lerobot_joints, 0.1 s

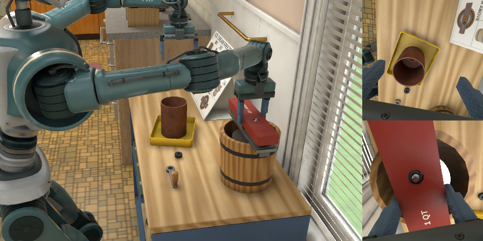R joints 98 22 -107 55 -76 83 -44, 609 -194 224, 0 0 -100, -96 27 0, 62. L joints 107 32 -108 64 -73 89 -83, 584 244 290, 0 0 -100, 92 -39 0, 110. Torso joints 412. Base. Camera -91 -1069 786, 41 79 -46, 89 -46 1
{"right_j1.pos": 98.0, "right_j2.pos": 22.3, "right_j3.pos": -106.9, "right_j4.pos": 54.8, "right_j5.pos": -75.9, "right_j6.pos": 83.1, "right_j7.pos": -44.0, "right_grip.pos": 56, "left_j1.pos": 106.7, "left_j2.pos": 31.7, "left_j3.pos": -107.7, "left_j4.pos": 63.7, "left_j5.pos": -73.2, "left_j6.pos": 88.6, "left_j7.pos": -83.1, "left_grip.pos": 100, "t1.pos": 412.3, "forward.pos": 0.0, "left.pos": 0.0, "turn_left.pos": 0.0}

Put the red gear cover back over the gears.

{"right_j1.pos": 96.9, "right_j2.pos": 22.3, "right_j3.pos": -107.1, "right_j4.pos": 54.9, "right_j5.pos": -76.3, "right_j6.pos": 81.9, "right_j7.pos": -43.9, "right_grip.pos": 47, "left_j1.pos": 106.7, "left_j2.pos": 31.7, "left_j3.pos": -107.7, "left_j4.pos": 63.7, "left_j5.pos": -73.2, "left_j6.pos": 88.6, "left_j7.pos": -83.1, "left_grip.pos": 100, "t1.pos": 412.3, "forward.pos": 0.0, "left.pos": -0.1, "turn_left.pos": 0.0}
